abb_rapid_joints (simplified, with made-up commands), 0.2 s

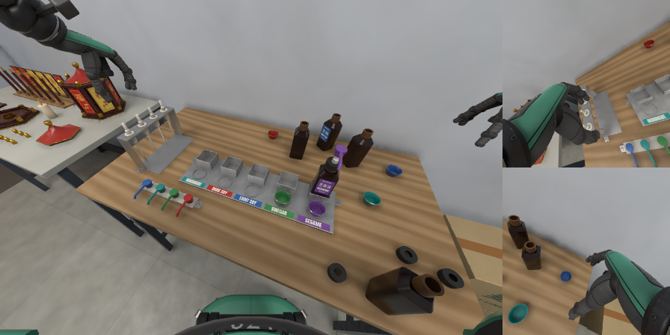R joints 30 88 -10 83 85 -69 23, 492 -569 265, 3 20 -98, 90 -42 -6, 96, tips 15 -12 123, 23 106 124, 6 106 125, -10 40 66, -21 39 59. L joints 101 65 -73 87 84 -75 10, 577 348 330, -1 0 -100, -98 20 1, 66, tips 15 -6 124, 24 -87 126, 6 -87 126, -10 -41 66, -22 -39 60. Torso joints 264. Base. Head 0 41. Camera 127 0 517, 68 0 -73, 0 -100 0
T_ROB_R: MoveAbsJ [29.7,88.1,-9.7,83.5,84.8,-68.9,22.7], v10, fine, tool0;
T_ROB_R: g_MoveTo 96.0;
T_ROB_R: Set_thumb [15.1,-12.3,123.0];
T_ROB_R: Set_index [23.3,105.6,124.3];
T_ROB_R: Set_middle [6.2,106.3,125.3];
T_ROB_R: Set_ring [-9.7,40.2,66.0];
T_ROB_R: Set_little [-21.3,38.9,59.3];
T_ROB_L: MoveAbsJ [101.1,65.1,-73.3,87.2,84.5,-75.4,10.4], v10, fine, tool0;
T_ROB_L: g_MoveTo 66.0;
T_ROB_L: Set_thumb [14.8,-6.2,124.3];
T_ROB_L: Set_index [24.0,-87.1,125.9];
T_ROB_L: Set_middle [6.2,-87.4,125.6];
T_ROB_L: Set_ring [-9.9,-40.6,65.9];
T_ROB_L: Set_little [-21.7,-38.9,59.9];
Set_torso [264.3];
Set_base [0.0,0.0,0.0];
Set_head [-0.1,41.4];

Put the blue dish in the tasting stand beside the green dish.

T_ROB_R: MoveAbsJ [58.9,81.5,-35.4,80.9,78.4,-72.5,24.8], v600, fine, tool0;
T_ROB_R: Set_thumb [14.9,-12.0,123.1];
T_ROB_R: Set_index [23.1,105.6,124.3];
T_ROB_R: Set_ring [-9.8,40.3,66.5];
T_ROB_R: Set_little [-21.1,38.8,59.1];
T_ROB_L: MoveAbsJ [101.0,65.1,-73.4,87.0,84.5,-75.3,10.3], v10, fine, tool0;
T_ROB_L: Set_thumb [14.9,-6.3,124.3];
T_ROB_L: Set_index [24.0,-87.3,125.9];
T_ROB_L: Set_middle [6.1,-87.0,125.6];
T_ROB_L: Set_ring [-9.9,-40.4,65.5];
T_ROB_L: Set_little [-21.4,-39.0,59.5];
Set_base [0.1,-0.2,0.0];
